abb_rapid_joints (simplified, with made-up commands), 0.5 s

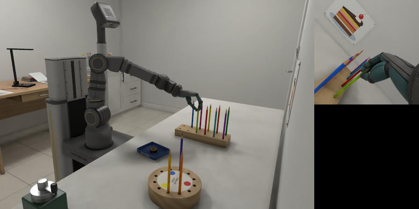R joints -9 -3 27 115 -78 25 91, 494 235 939, 47 7 -88, 87 13 48, 1, tips 13 33 104, 20 47 105, 5 48 105. Torso joints 356. Base. Camera 891 -728 1252, -52 80 -28, 83 55 3
MoveAbsJ [-9.1,-3.3,27.4,115.3,-78.1,25.2,91.1], v10, fine, tool0;
g_MoveTo 1.3;
Set_thumb [12.7,33.4,103.6];
Set_index [19.9,46.7,105.2];
Set_middle [5.5,47.9,104.6];
Set_torso [355.9];
Set_base [0.0,0.0,0.0];

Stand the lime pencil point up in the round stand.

MoveAbsJ [-10.3,-0.5,24.6,101.3,-40.0,34.2,51.6], v150, fine, tool0;
g_MoveTo 0.0;
Set_thumb [12.9,36.9,102.4];
Set_index [19.3,44.7,104.4];
Set_middle [5.4,45.9,103.7];
Set_base [-0.1,0.0,0.0];
